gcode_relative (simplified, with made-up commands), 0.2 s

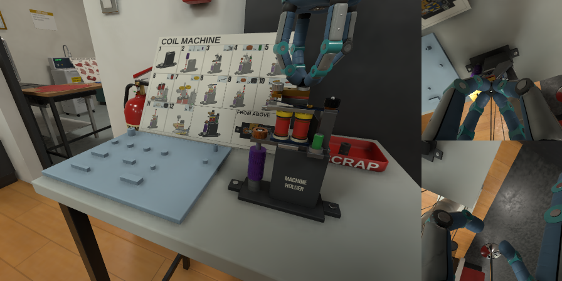R 404 -240 244, 0 -1 -100, -34 -94 1, 30, tips 0 -21 111, 94 0 111, 0 22 111, -93 0 111. L 456 16 188, -1 -1 -100, 41 -91 0, 10, tips 0 11 122, 12 0 122, 0 -12 122, -11 0 122. Base. Head 22 24. Camera 162 35 214, 85 34 -41, 37 -93 0

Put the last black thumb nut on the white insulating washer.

T2 G91 G1 X-0.3 Y-0.1 Z0.0 A0.1 B0.1 C-23.4 S0.0
